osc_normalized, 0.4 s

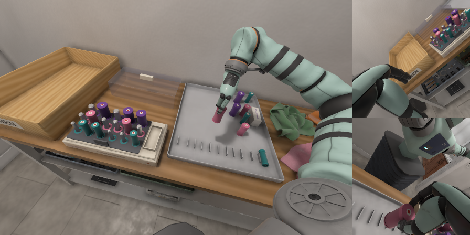R 394 -348 997, -1 -1 -100, -53 85 0, 16, tips 12 19 104, 13 57 105, 6 38 53. L 439 430 1094, 0 0 -100, -87 50 0, 81, tips 13 10 103, 18 -89 104, 3 -90 105. Base. Head -27 37. Camera 176 -40 1298, 58 -36 -73, -44 -89 9

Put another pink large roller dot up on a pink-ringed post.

[0.255, 0.511, -0.002, 0.000, -0.011, 0.046, 0.98, 0.007, -0.004, 0.005, 0.000, 0.000, 0.000, 0.000, 0.000, 0.000, 0.001, 0.003, -0.002, 0.000, 0.000, 0.000, -1.00, 0.000, 0.000, 0.000, 0.000, 0.000, 0.000, 0.000, 0.000, 0.000, 0.000, 0.000, 0.000, 0.000, 0.000]
